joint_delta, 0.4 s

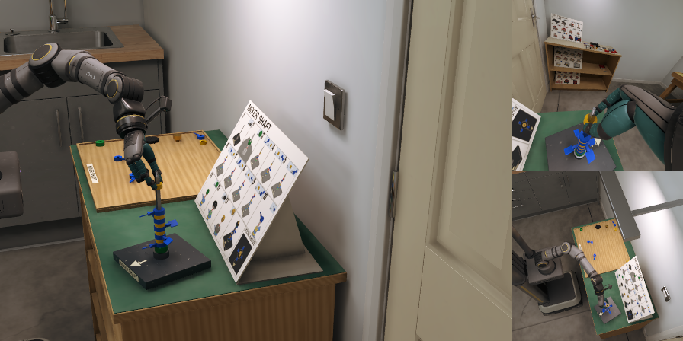R joints 0 59 -76 75 34 44 75, 445 -464 195, 41 -29 -87, -57 -82 0, 10, tips 13 22 105, 14 51 106, 6 37 57. Torso joints 506. Base. Camera 212 -1771 760, 30 87 -38, 94 -33 0

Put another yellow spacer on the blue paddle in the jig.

R498535533538517438511490t500506499i501494498m500500500 B500500500
